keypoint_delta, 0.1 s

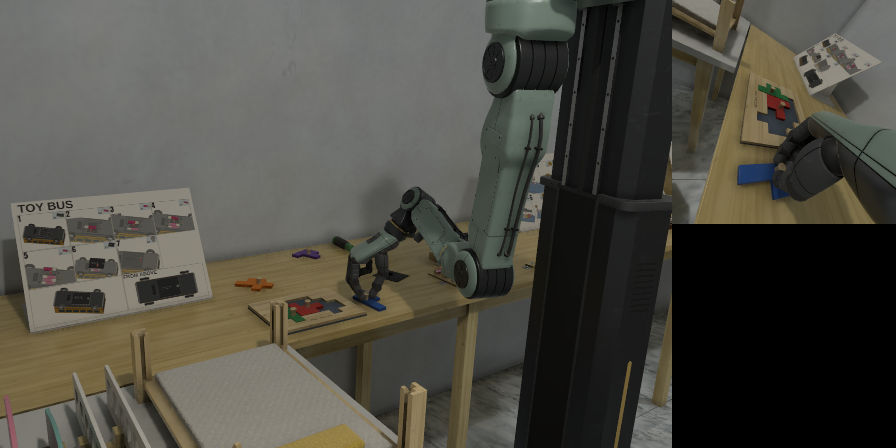R 93 548 1396, 0 100 0, -100 0 -6, 4, tips 20 44 148, 31 70 150, 8 65 149, -13 50 70. Base. Camera 576, 1 25 97, 100 -2 0

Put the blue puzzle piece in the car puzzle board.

R496477499495500500504500501t501506498i499495498m500498499r500501498
